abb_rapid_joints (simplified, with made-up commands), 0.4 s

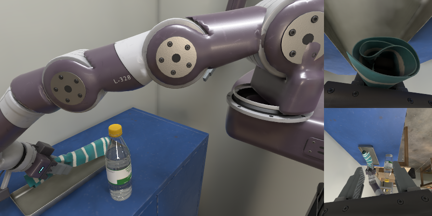R joints 19 19 21 129 -105 -46 -7, 356 -127 263, 18 67 -72, -97 -1 -26, 60. L joints 36 100 -5 36 -141 -75 34, 528 354 44, 12 -67 -73, 99 3 13, 28. Torso joints 912. Base. Camera 17 538 456, 55 -72 -42, -79 -61 2
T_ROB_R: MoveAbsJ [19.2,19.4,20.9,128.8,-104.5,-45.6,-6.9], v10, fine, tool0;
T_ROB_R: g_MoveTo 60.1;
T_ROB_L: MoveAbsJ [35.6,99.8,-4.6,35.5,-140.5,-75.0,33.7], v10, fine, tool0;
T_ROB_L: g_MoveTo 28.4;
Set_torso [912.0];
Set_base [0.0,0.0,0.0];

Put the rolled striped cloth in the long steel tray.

T_ROB_R: MoveAbsJ [19.2,19.4,20.9,128.7,-104.5,-45.6,-6.9], v10, fine, tool0;
T_ROB_L: MoveAbsJ [36.4,99.2,-2.6,37.8,-140.3,-72.5,30.8], v60, fine, tool0;
T_ROB_L: g_MoveTo 18.5;
